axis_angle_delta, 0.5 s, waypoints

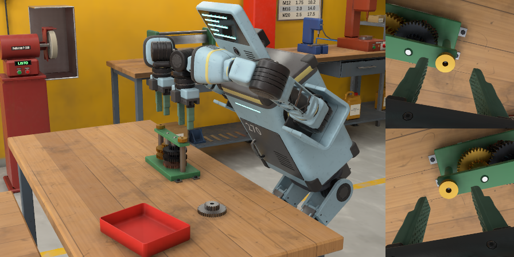R 477 -89 192, 0 1 -100, 1 100 1, 55. L 475 96 186, -1 0 -100, 0 100 0, 55. Base. Camera 1212 1626 643, -43 -86 -27, -89 45 0

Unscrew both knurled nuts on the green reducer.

right position: -0.2 0.0 0.1; rotation: -0.18 -0.98 0.03 0.1
left position: -0.2 0.0 0.1; rotation: -0.19 -0.98 0.00 0.1
base: 0.7 -0.1 0.1
